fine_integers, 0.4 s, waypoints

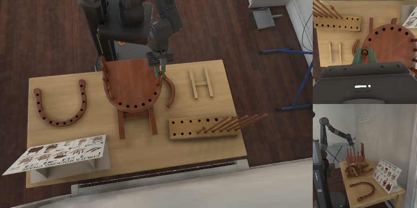R 260 -435 370, 14 -35 -93, -93 -36 0, 18. Base. Camera 231 -891 1303, 3 32 -95, 99 12 7
25999,-43485,37034,23865,-16328,4625,1778,0,0,0

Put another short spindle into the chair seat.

25999,-43536,36767,23876,-16337,4584,3078,5,3,0
